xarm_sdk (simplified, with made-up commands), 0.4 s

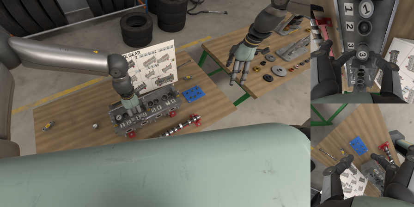R 492 -443 314, -1 0 -100, -99 17 1, 42, tips 0 -31 145, 23 103 129, 0 29 147, -23 102 129. L 399 77 179, 0 0 -100, 94 33 0, 27, tips 0 24 145, 23 -77 145, 0 -21 146, -23 -82 144. Base. Camera 117 -9 783, 44 -6 -90, -13 -99 0
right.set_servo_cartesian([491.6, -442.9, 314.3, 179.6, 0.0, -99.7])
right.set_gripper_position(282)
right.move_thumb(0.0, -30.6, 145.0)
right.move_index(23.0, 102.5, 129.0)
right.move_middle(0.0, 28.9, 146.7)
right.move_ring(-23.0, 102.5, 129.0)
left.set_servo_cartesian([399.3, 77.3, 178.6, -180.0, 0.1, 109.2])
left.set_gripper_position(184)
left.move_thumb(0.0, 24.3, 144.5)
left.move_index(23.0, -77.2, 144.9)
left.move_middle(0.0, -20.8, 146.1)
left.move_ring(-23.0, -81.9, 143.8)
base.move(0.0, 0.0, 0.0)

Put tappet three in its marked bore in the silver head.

right.set_servo_cartesian([491.5, -443.6, 314.0, 179.6, 0.0, -99.7])
right.set_gripper_position(284)
right.move_thumb(0.0, -31.5, 144.9)
right.move_index(23.0, 102.3, 129.0)
right.move_middle(0.0, 29.2, 146.7)
right.move_ring(-23.0, 102.3, 129.0)
left.set_servo_cartesian([401.3, 73.9, 174.3, -179.9, 0.1, 109.2])
left.set_gripper_position(86)
left.move_thumb(0.0, 14.0, 141.7)
left.move_index(23.0, -77.3, 144.9)
left.move_middle(0.0, -5.2, 140.9)
left.move_ring(-23.0, -81.6, 144.0)
